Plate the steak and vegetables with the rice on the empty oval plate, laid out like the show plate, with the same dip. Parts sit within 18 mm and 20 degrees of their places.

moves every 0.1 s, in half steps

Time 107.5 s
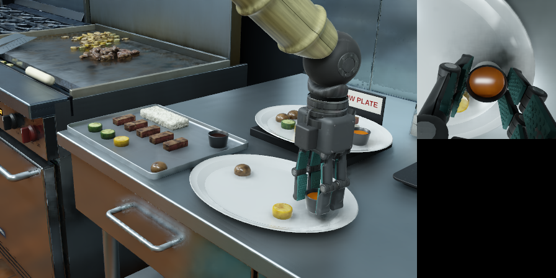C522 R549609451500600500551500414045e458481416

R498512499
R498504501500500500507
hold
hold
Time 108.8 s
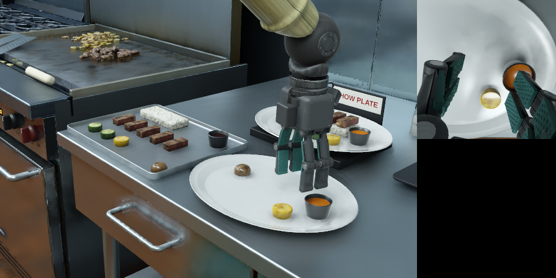C522 R541603463500600500539500408064e456472421

R442496588500524500500
R442496588500526500500e481476557
R440498588499528502500
R440498588499530502500
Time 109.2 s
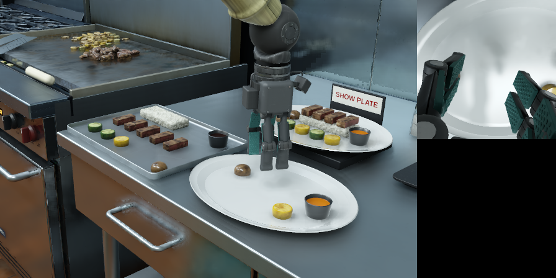C522 R529603482500600500520500402064e451467434

R444498589500532500500
R442498590502532501500
R440498588502532501500
R442498588500534500500
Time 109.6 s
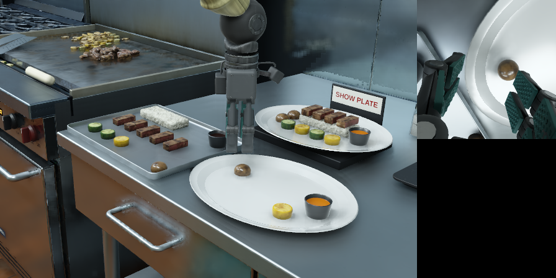C522 R517603502500600500495500400064e445463450

R442500588500534500500
R440500588500534500500
R443500586500534500500
R442498590500534500500
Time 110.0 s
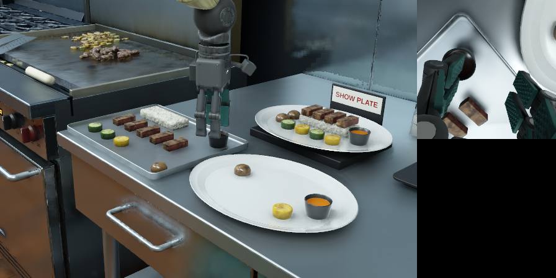C522 R505603521500600500469500405064e436462467

R443500586500532500500e460504560
R440500588502532501500e458504557
R443500586501532502500e453510560
R442498588499530502500e451514562
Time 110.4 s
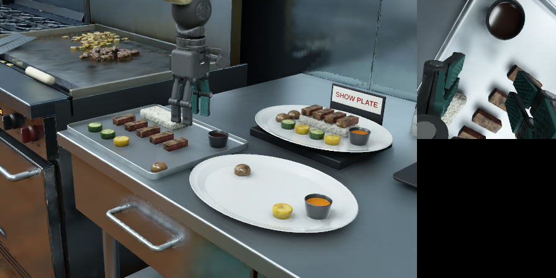C522 R492603540500600500446500416064e426463481

R442498588500528500500e452514558
R441500586500526500500
R443506584500524500500
R448510582500522500500
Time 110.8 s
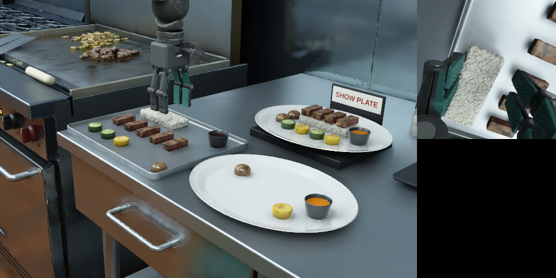C522 R480604560500600499431499428064e415468494

R459520562502518501500
R474526537502514501500
R490516516501508498500
hold
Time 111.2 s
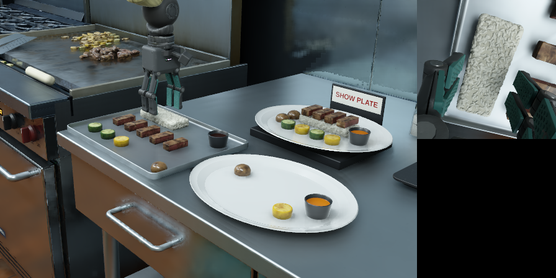C522 R475608567500600499424500435064e410474500

hold
R500498500502500501500
R500502500
R502514499
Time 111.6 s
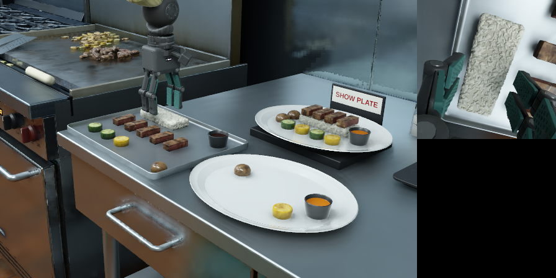C522 R476608567500600500424500435064e410474500

R501526498500502500500
R500528500
R500522500
R498514499
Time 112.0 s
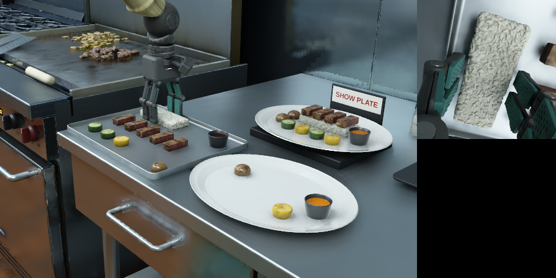C522 R476614567500600500424500435064e411478501

R500506500
hold
hold
R500500500500500500489
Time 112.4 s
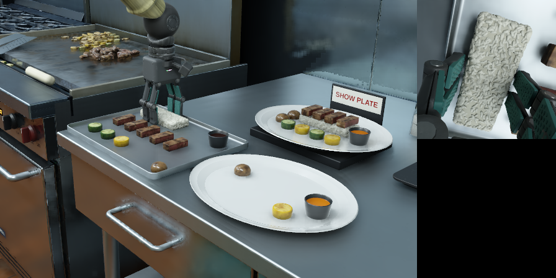C522 R476614567500600500424500435064e411479501

hold
hold
R498498499
hold
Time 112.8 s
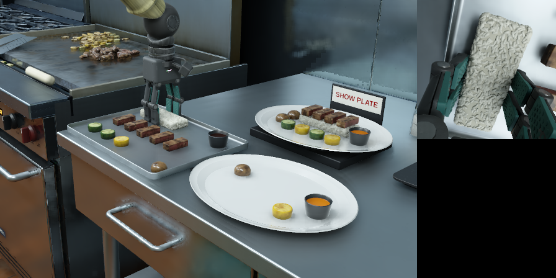C522 R476614567500600500424500435055e411479501

hold
R500480500
R501458496
R511442482
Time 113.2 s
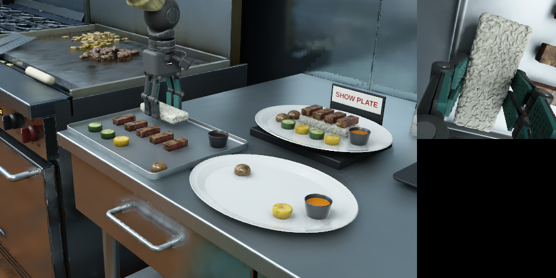C522 R476608566500600500424500435054e411475500

R524442463
R543454439
R555474421
R559490416
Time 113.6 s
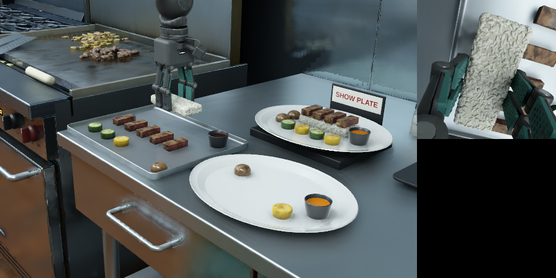C522 R486600552500600500424500435054e415465493

R559496416
R557498414e546488450
R557496416e544490449
R557498414e542492449
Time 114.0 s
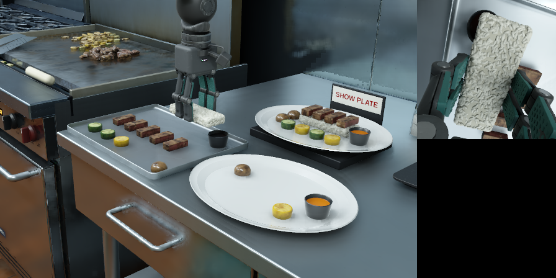C522 R498600533500600500424500435054e425462482

R559498414e542496449
R559498416498500499500e540500450
R557498416
R557498416
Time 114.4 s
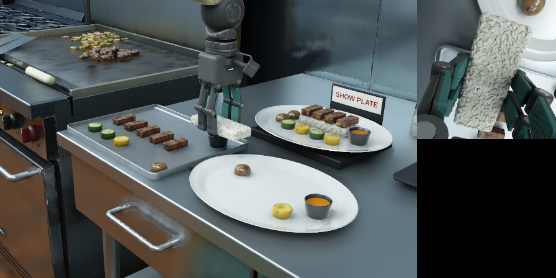C522 R511600514500600500424500435054e433461471

R557498414
R557500414
R559498414
R559498416500498500500
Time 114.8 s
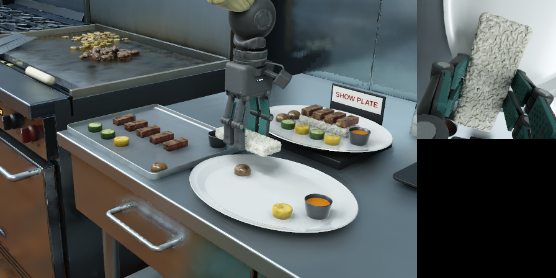C522 R524600495500600500424500435054e441463459

R554498417
R557502416
R553506423
R540514440
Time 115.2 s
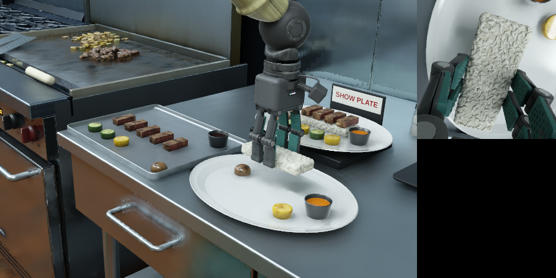C522 R535602477499600500424499435054e447467447

R524520463
R510512484
R501502496
hold
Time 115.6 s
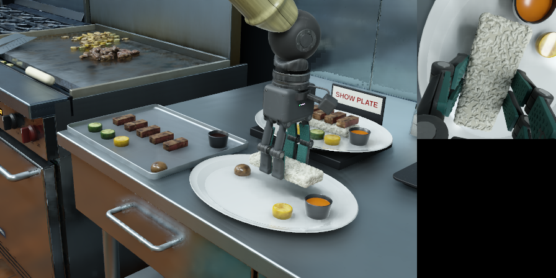C522 R538604474499600500424499435054e449471444

hold
R499516502
R499534502
R498542499
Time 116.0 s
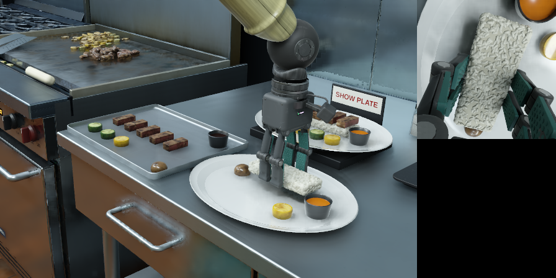C522 R538609474499600500424499435054e450474444

R498534499
R498518499501500498500
R498504501501500498508
hold
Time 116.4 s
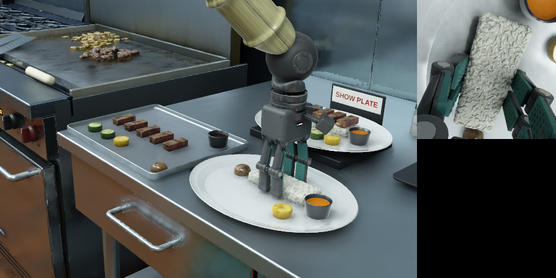C522 R538614474500600500424500435059e450478445

hold
hold
hold
hold
hold
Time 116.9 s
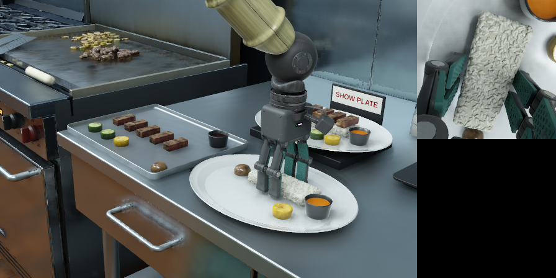C522 R538614474500600500424500435063e450478445

R499478502
R497458503500500500503
R481454518
R460462535e483452516
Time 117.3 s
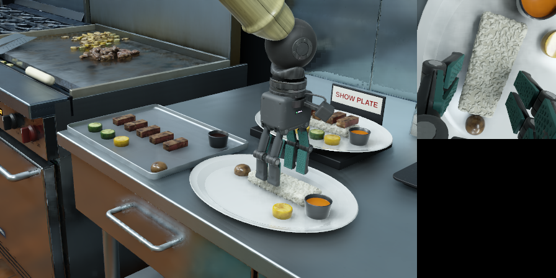C522 R536607475500600500424500435066e449471446

R444474558e477456531
R432486571e470460544
R425494576
R425496576
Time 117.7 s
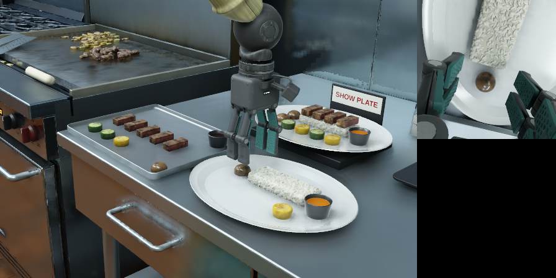C522 R522604489500600500424500435066e443462454

R425498576
R423500573
R425500576
R425498576
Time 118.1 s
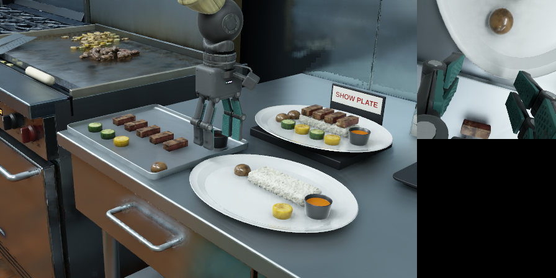C522 R506603506501600500424500435066e434457467

R425500576
R425498576
R425498576
R425498574e459492545
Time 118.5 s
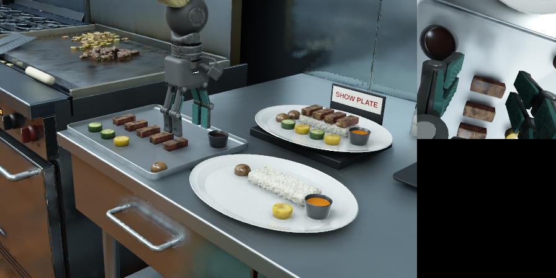C522 R490603523500600500424500435066e424454479

R425500574
R427500574
R425500576
R425500576
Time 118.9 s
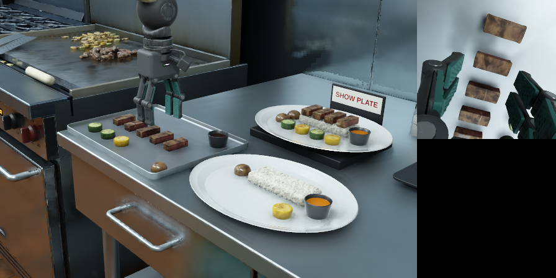C522 R474603540500600500424500435066e414454490

R428504572
R431510569
R448518551
R464522534
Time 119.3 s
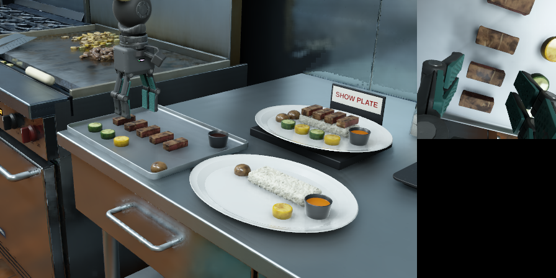C522 R460605554500600500424500435066e404456500

R483516516
hold
hold
hold
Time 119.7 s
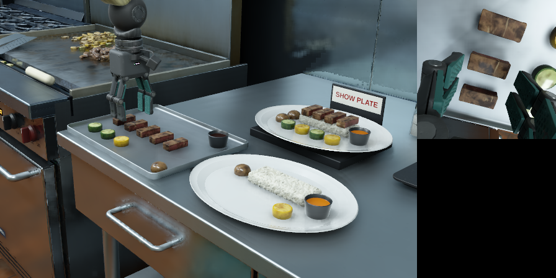C522 R458608556500600500424500435066e403458501

hold
hold
R502500501
R502500499
hold
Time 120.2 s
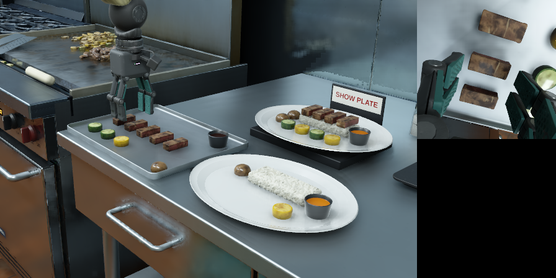C522 R458608556500600500424500435066e403458501

hold
hold
R502512499
R505524495
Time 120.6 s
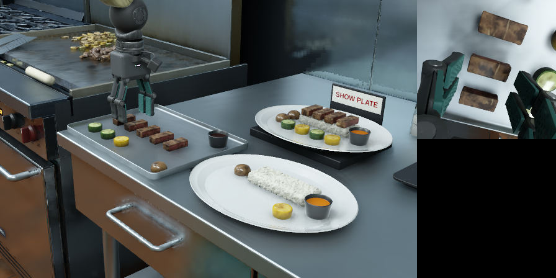C522 R459610556500600500424500435066e403459501

R503530497
R502526499
R498516499
R498506499
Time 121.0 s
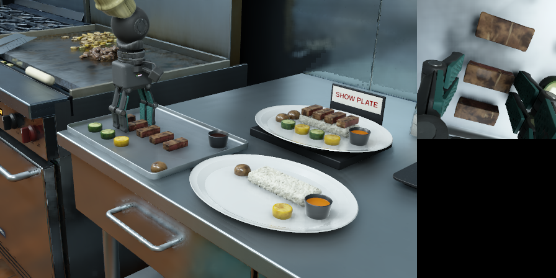C522 R459614556500600500424500435066e405463502

hold
R500500500500500500487
hold
hold
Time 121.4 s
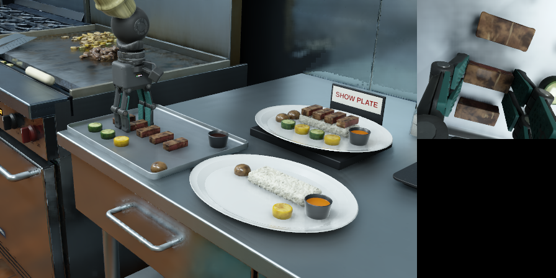C522 R459614555500600500424500435055e405464502

hold
hold
hold
R498478499
R501458496
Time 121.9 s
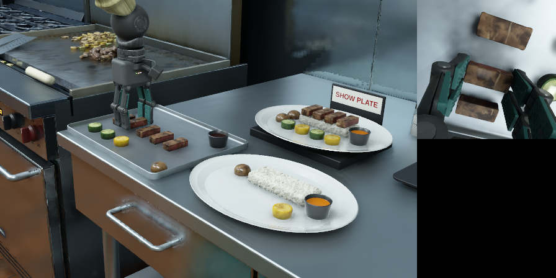C522 R459611556500600500424500435054e404462501

R514440485e508452475
R528436470e517450467
R550450449
R565472434
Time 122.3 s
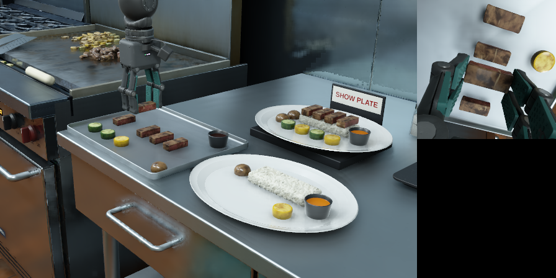C522 R467600547500600500424500435054e407452495

R572488428
R573496426
R573500424
R572498428
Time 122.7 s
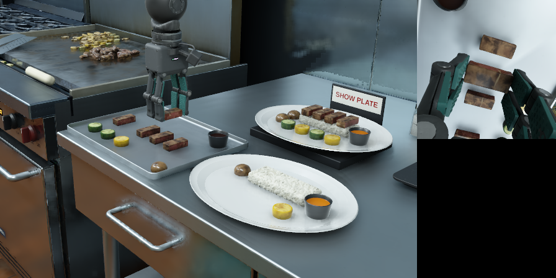C522 R483599530500600500424500435054e418451484

R572498428
R573500426
R571500425
R573498426e547510444
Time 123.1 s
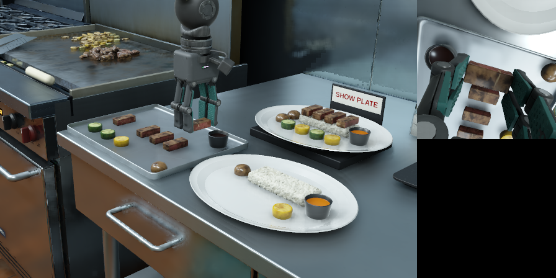C522 R499599514500600500424500435054e428452473

R573498426
R573500424
R571500423
R572498428
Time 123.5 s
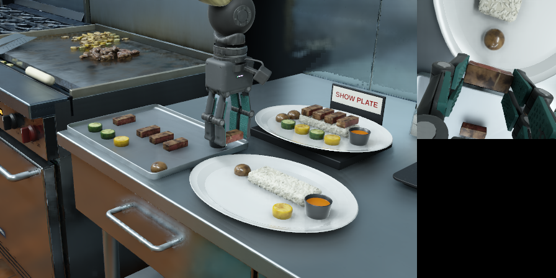C522 R515599497500600500424500435054e437455461

R572498428
R571500425
R571500425
R573500426
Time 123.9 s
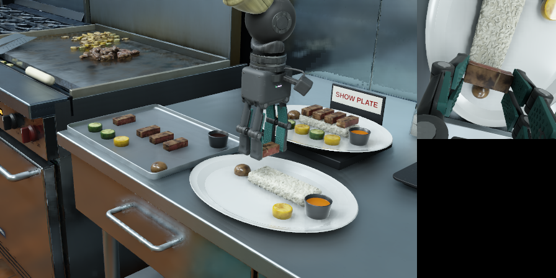C522 R531599480500600500424500435054e445461449

R570502429
R566508430
R550514449
R531520467
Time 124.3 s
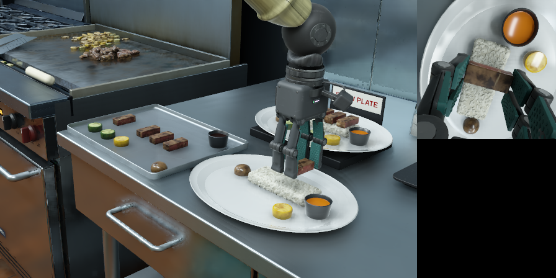C522 R543602467499600500424500435054e451471440

R514514485
hold
hold
hold
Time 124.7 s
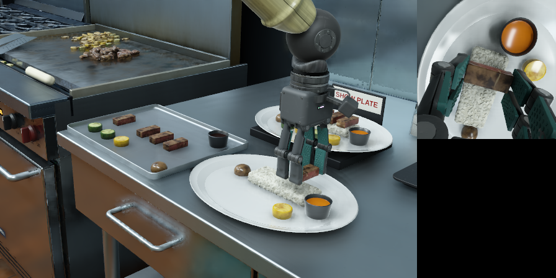C522 R544603465500600500424500435054e452473439

hold
hold
R499510502
R499520502
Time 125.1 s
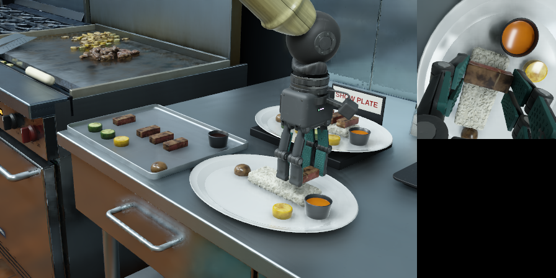C522 R544605466500600500424500435054e452474439

R498524501
R498520499
R500512500
R500504500500502500508
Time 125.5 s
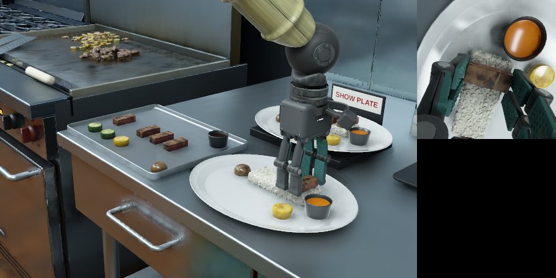C522 R545609466500600500424500435054e452478439

hold
hold
hold
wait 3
R498498501
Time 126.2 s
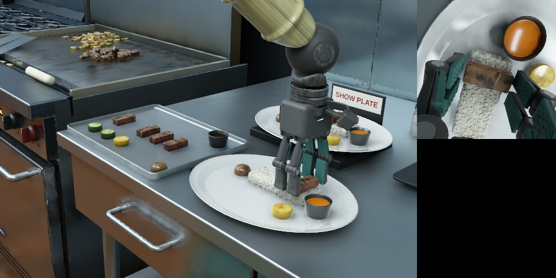C522 R544609466500600500424500435062e452478439

R496496501
hold
hold
hold
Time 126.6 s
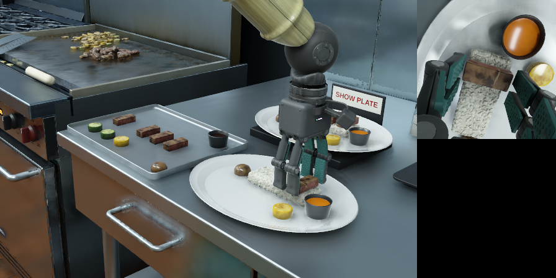C522 R544608466500600500424500435062e452477439

R498480501e500484492
R491464504500500500476
R465460514
R435470527
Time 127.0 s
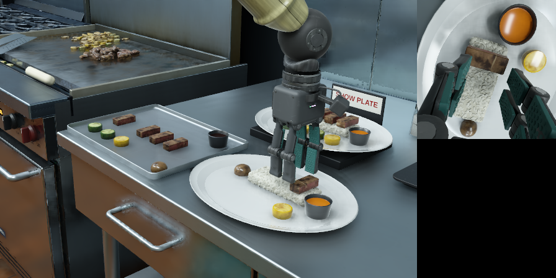C522 R539602468500600500424500435039e451470439

R414480538
R403492541
R399498540
R401498540
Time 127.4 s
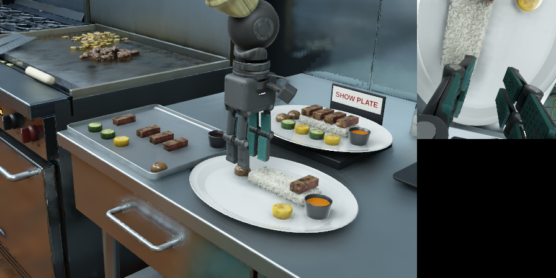C522 R518600477500600500424500435038e444455446

R398498542
R398500542
R398500542
R400500542
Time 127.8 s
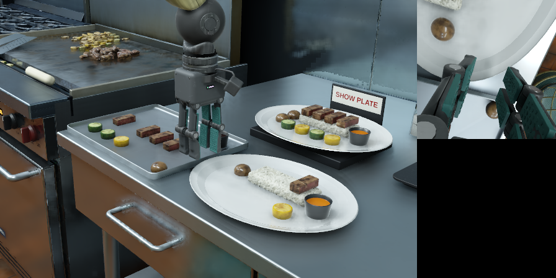C522 R496600486500600500424500435038e435445456

R401508539e466474537
R408516538
R433528526
R461534517
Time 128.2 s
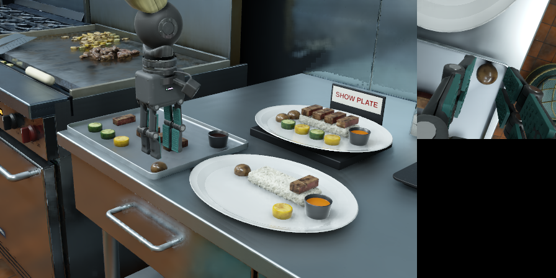C522 R479605493500600500424500435038e428441465

R482524508
R496508501
hold
hold
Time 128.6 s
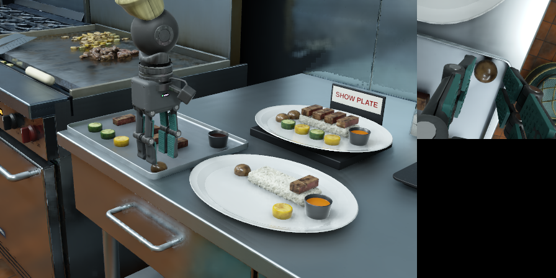C522 R478607494500600500424500435038e428443466

R500500500500484500500
R502500501500470500500
R500500500500466500500
R498500499500466500500
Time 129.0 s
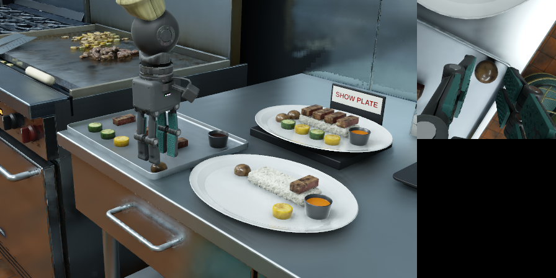C522 R478607494500600500439500421038e430443464

R498500499500466500500
R500500500500466500500
R500502500500466500500
R500502500500466500500
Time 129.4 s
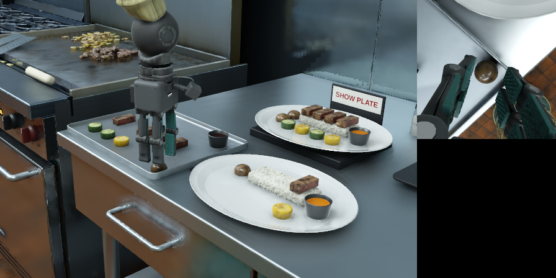C522 R478607494500600500462500408038e432444460

R499500502500466500500
R499500502500466500500
R500502500500466500500
R500502500501466498500
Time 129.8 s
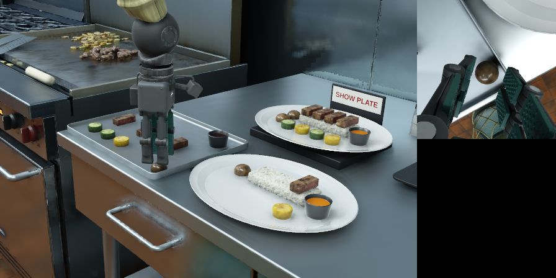C522 R478608494500600500488500401038e434444457

R500502500501468498500e511502480
R498500499500468500500
R498500499500466500500
R500500500500466500500
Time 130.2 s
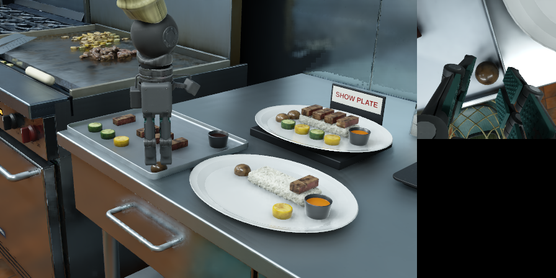C522 R478608494500600500513500401038e437445453

R500502500500466500500
R500502500500466500500
R498500501500466500500
R500500500500466500500
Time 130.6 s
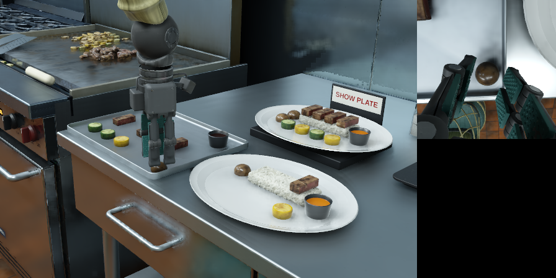C522 R478608494500600500539500408038e439446449

R500500500500466500500
R498502499500466500500
R498502499500468500500
R500502500500470500500
